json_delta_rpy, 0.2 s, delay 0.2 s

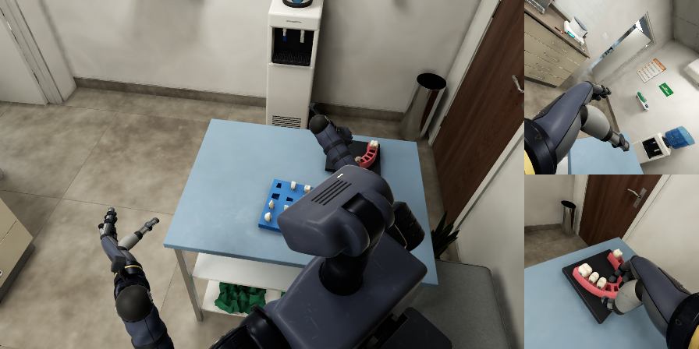R 529 -600 962, 16 -16 -97, -39 -92 9, 20, tips 15 23 124, 15 71 125, 6 44 70, -10 40 61, -21 39 55. L 511 217 1228, 58 -81 -5, -81 -58 5, 96, tips 15 12 123, 21 -106 124, 4 -106 125, -13 -107 122, -28 -104 102. Base. Camera -101 321 1997, 50 -43 -75, -64 -77 1

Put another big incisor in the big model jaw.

{"right": {"position": {"x": -2.2, "y": 41.2, "z": -0.4}, "rotation": {"roll": 2.4, "pitch": 1.4, "yaw": 6.2}, "grip": 0.20, "middle": {"middle_x": 0.0, "middle_y": -0.2, "middle_z": 1.0}, "ring": {"ring_x": -0.2, "ring_y": 0.5, "ring_z": 1.3}}}
